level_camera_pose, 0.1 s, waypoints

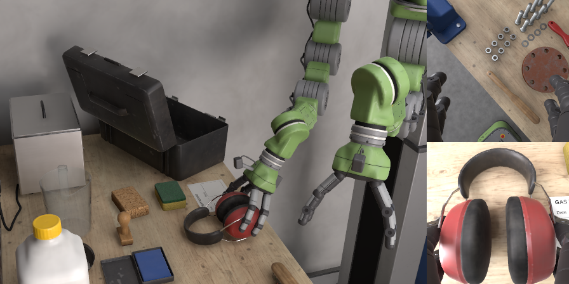R 87 807 1168, -46 85 -24, -33 8 94, 121, tips 19 -69 147, 18 67 147, -18 65 147, -18 -67 146. L 249 572 799, -16 93 -34, -91 -1 41, 126, tips 18 74 147, 18 -74 147, -18 -74 147, -18 74 147. Camera 846, 1 46 89, 100 -3 0
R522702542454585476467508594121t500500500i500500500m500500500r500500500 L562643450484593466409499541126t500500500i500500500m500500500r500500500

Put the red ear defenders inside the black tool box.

R524684550451586483482509598106t499526504i500460503m500460502r500543502 L562643450484593467409499541126
